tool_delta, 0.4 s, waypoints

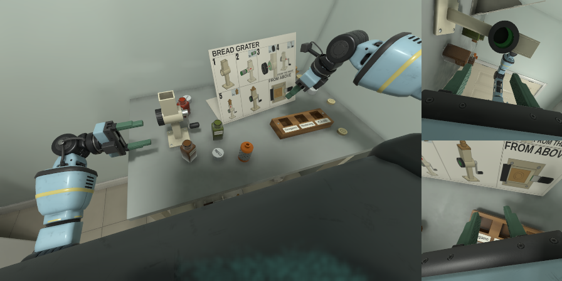R 320 383 527, -22 92 31, 69 -8 72, 44. L -220 401 332, 96 1 28, -3 -99 13, 72. Base. Camera 535, 0 80 60, 100 0 0

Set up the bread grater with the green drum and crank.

R426619474480509543500 L500500500500500500500 B500500500
